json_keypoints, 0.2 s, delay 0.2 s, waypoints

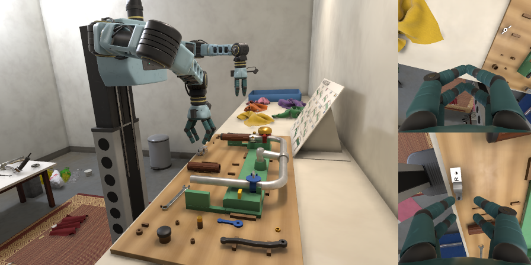R 314 -71 89, 0 -1 -100, 98 -18 0, 32, tips 19 -24 131, 19 24 131, -19 24 131, -19 -24 131. L 404 369 204, 0 0 -100, 25 -97 0, 0, tips 19 7 128, 19 -3 126, -19 -4 126, -19 6 126. Base. Camera 597 -934 364, -31 92 -26, 95 30 -6
{"right": {"points": [314.2, -70.0, 209.4, 288.9, -66.6, 89.4, 339.6, -75.9, 89.5], "thumb": [18.6, -24.0, 131.2], "index": [18.6, 23.8, 131.1], "middle": [-18.6, 23.8, 131.3], "ring": [-18.6, -23.9, 131.3]}, "left": {"points": [404.7, 368.6, 324.0, 406.7, 359.1, 204.0, 401.7, 378.5, 204.1], "thumb": [18.6, 6.9, 127.9], "index": [18.6, -2.5, 125.9], "middle": [-18.6, -3.9, 126.1], "ring": [-18.6, 5.8, 126.5]}, "base": [0.0, 0.0, 0.000]}

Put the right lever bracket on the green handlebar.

{"right": {"points": [306.7, -60.9, 208.7, 280.7, -59.2, 88.8, 332.0, -63.8, 88.7], "thumb": [18.6, -23.6, 130.7], "index": [18.6, 24.1, 131.2], "middle": [-18.6, 23.8, 131.5], "ring": [-18.6, -24.2, 131.3]}, "left": {"points": [404.7, 368.5, 324.0, 407.2, 357.4, 204.0, 401.3, 380.1, 204.0], "thumb": [18.6, 11.6, 130.1], "index": [18.6, -8.7, 128.8], "middle": [-18.6, -9.5, 129.2], "ring": [-18.6, 11.3, 129.6]}, "base": [-0.1, -0.1, 0.000]}
